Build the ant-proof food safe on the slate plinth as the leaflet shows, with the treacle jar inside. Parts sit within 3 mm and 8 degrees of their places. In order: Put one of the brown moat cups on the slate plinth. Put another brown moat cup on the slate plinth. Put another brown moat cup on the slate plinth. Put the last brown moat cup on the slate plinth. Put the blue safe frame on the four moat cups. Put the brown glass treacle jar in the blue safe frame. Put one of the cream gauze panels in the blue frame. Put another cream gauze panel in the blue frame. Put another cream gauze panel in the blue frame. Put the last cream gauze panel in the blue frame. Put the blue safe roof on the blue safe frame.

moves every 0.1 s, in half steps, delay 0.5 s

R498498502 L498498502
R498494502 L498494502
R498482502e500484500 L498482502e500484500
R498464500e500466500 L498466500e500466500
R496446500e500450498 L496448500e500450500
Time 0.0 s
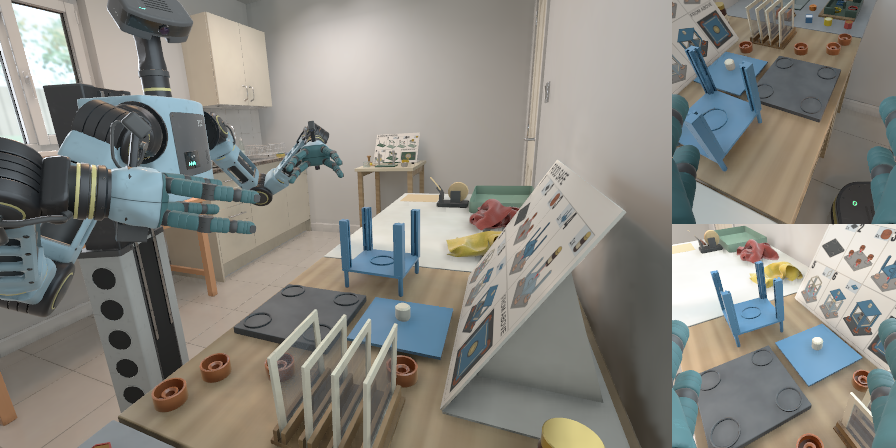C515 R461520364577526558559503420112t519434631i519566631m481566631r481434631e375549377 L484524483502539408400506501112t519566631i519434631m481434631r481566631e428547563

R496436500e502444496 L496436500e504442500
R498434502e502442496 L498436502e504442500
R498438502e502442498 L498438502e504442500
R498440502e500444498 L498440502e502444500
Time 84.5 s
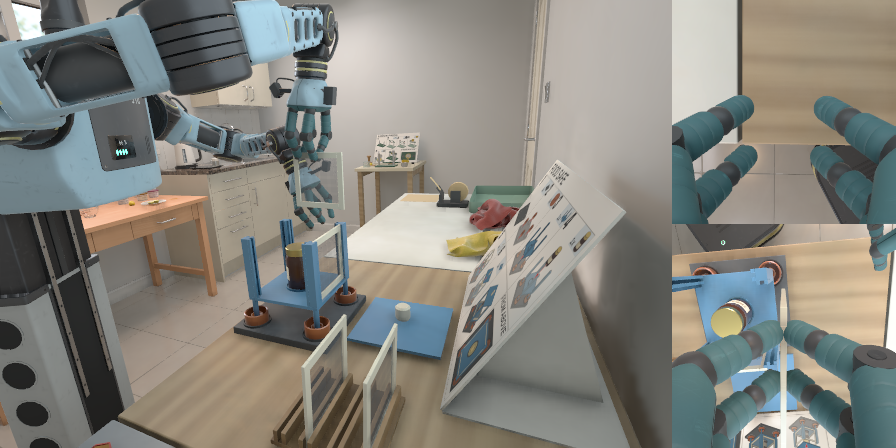C515 R485509424487599506546501589000t519493630i519507630m481507631r481492630e464474352 L486553468537592484458501409036t519526631i519474631m481474631r481526631e414506532

hold
hold
hold
R498498494
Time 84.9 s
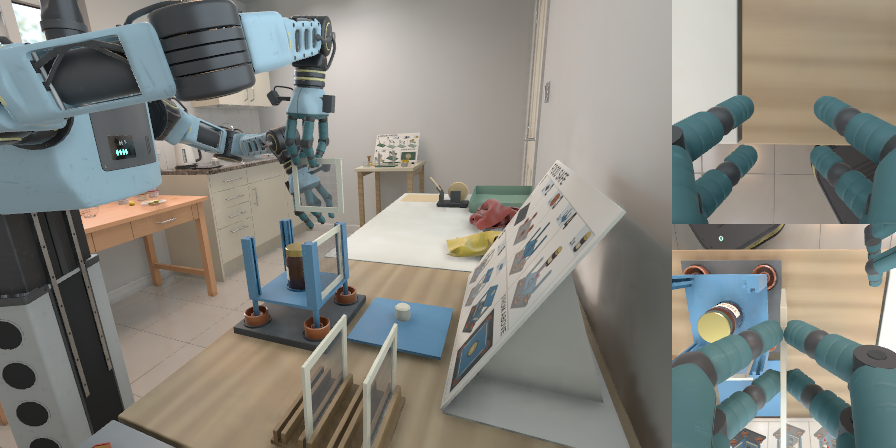C515 R484512427488599506541500591000t519493630i519507630m481507631r481492630e464476354 L486553467537592484458501409036t519526631i519474631m481474631r481526631e414506532

hold
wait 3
R493500482e499496482
R486502467500498500500
R479502453
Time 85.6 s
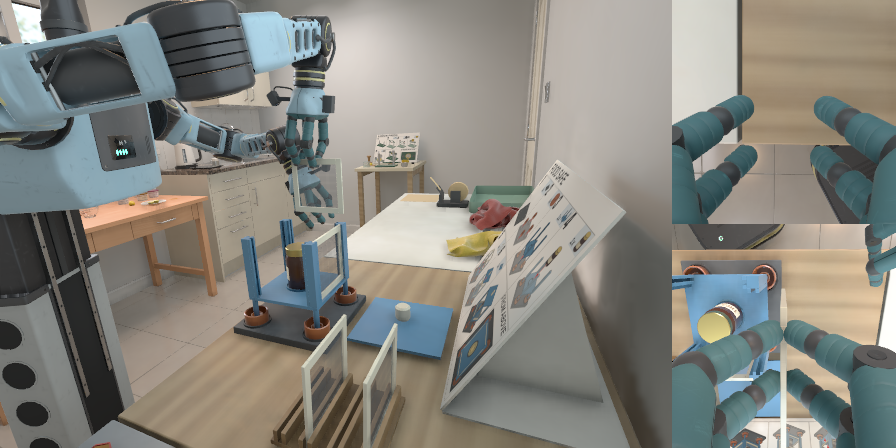C515 R484512427488599506541500591000t519493630i519507630m481507631r481492630e464476354 L486553468537592484458501409036t519526631i519474631m481474631r481526631e414506532

R479502453
R484502465i500479487m500477487
hold
hold
hold
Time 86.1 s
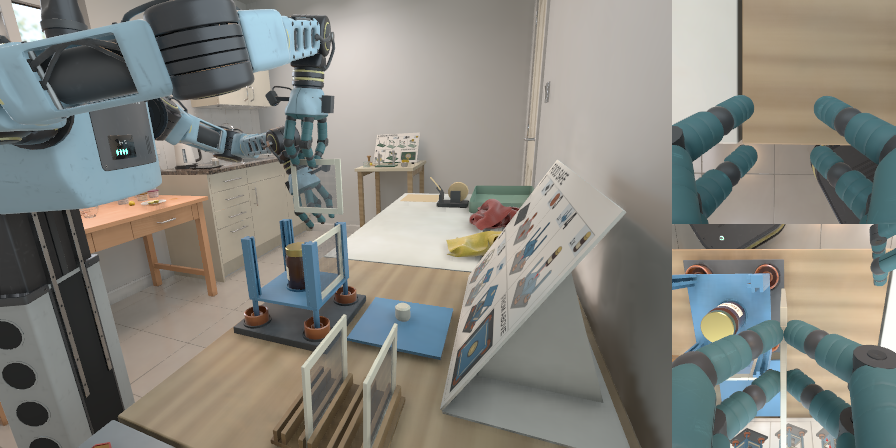C515 R483512425488599506541500591000t519493630i519507630m481507631r481492630e464476352 L486553468537592484458501409036t519526631i519474631m481474631r481526631e414506532

hold
hold
hold
R498502498500498500500
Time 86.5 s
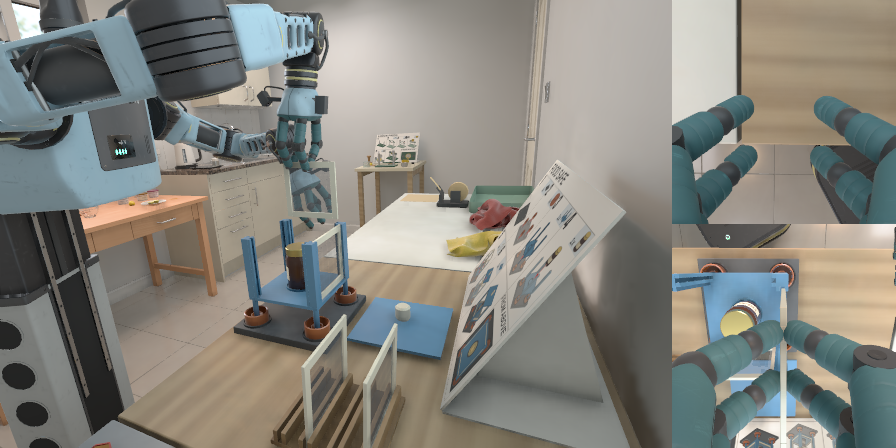C515 R480513419488599506541499591000t519493630i519507630m481507631r481492630e463476345 L486553467537592484458501409036t519526631i519474631m481474631r481526631e414506532

R498506498
R498508498
R498510498
R498510496
R498508496
hold
